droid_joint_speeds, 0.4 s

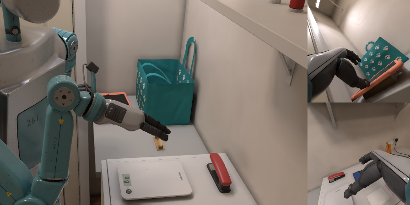R joints 46 2 -20 139 19 -111 73, 470 -47 1097, 24 72 -65, 96 -29 4, 96, tips 15 -12 123, 21 106 124, 4 106 125. L joints 2 1 135 72 105 -95 -102, -3 589 793, 65 62 -43, -32 -28 -90, 65, tips 15 -6 124, 24 -86 125, 6 -86 125. Torso joints 268. Base. Camera 674 -755 1530, -23 87 -44, 96 29 7

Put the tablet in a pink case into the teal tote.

[0.00, 0.00, 0.00, 0.00, 0.00, 0.00, 0.00, 0.00, 0.000, 0.000, 0.000, 0.000, 0.000, 0.000, 0.000, 0.000, 0.000, -0.34, 0.21, -0.20, -0.87, 0.36, -0.05, -0.47, 0.32, 0.000, 0.000, 0.000, 0.000, 0.000, 0.000, 0.000, 0.000, 0.000, 0.000, 0.000, 0.000, 0.000]
